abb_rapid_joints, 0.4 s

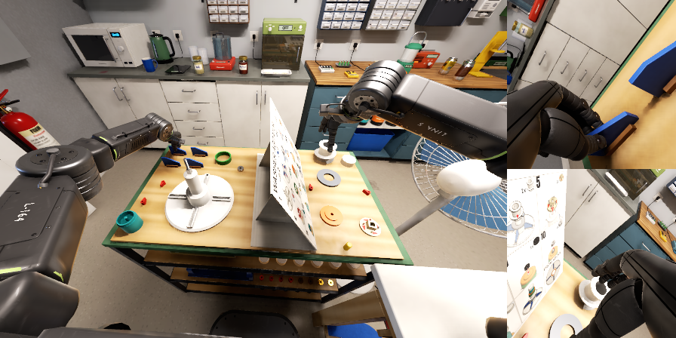R joints 99 49 -84 107 -112 81 -122, 563 -183 234, 0 0 -100, 100 0 0, 81, tips 13 -10 103, 18 89 104, 3 89 105, -11 90 102, -24 88 86. L joints 86 38 -103 49 72 -43 18, 713 391 49, 0 26 -97, -100 1 0, 1, tips 13 -33 104, 20 -47 105, 5 -47 105, -8 -34 52, -17 -33 47. Torso joints 706. Base. Head 4 45. Camera 136 5 528, 70 4 -71, 6 -100 0
T_ROB_R: MoveAbsJ [98.8,49.3,-83.5,106.6,-112.0,80.9,-122.0], vmax, fine, tool0;
T_ROB_R: g_MoveTo 80.6;
T_ROB_R: Set_thumb [12.5,-10.3,103.3];
T_ROB_R: Set_index [17.8,89.0,104.3];
T_ROB_R: Set_middle [3.3,89.5,105.3];
T_ROB_R: Set_ring [-10.6,89.9,102.2];
T_ROB_R: Set_little [-23.7,87.8,85.8];
T_ROB_L: MoveAbsJ [85.7,38.2,-102.6,48.6,71.5,-43.4,18.3], vmax, fine, tool0;
T_ROB_L: g_MoveTo 0.9;
T_ROB_L: Set_thumb [12.8,-33.3,104.4];
T_ROB_L: Set_index [19.8,-46.7,105.3];
T_ROB_L: Set_middle [5.2,-46.8,104.8];
T_ROB_L: Set_ring [-8.3,-34.0,51.9];
T_ROB_L: Set_little [-17.1,-32.7,47.0];
Set_torso [705.6];
Set_base [0.0,0.0,0.0];
Set_head [3.6,45.3];

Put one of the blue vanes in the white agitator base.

T_ROB_L: MoveAbsJ [86.5,39.0,-102.3,49.5,72.0,-44.1,17.6], vmax, fine, tool0;
T_ROB_L: g_MoveTo 0.0;
T_ROB_L: Set_thumb [14.9,-51.2,96.9];
T_ROB_L: Set_index [17.8,-36.9,101.5];
T_ROB_L: Set_middle [4.8,-39.0,100.3];
T_ROB_L: Set_ring [-8.3,-33.9,49.6];
T_ROB_L: Set_little [-17.4,-32.7,44.7];
